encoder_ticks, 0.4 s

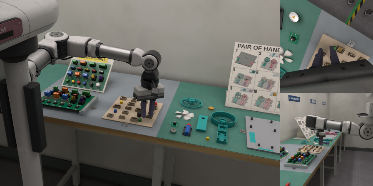R joints -7 98 94 99 82 86 51, 626 -350 840, 0 1 -100, -61 79 1, 22. Torso joints 559. Camera -449 -550 1427, 89 19 -41, 23 -97 5
1969,3165,3112,3170,2985,3025,2630,22,559

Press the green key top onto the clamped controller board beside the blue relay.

1958,3173,3118,3184,2977,3016,2451,22,559
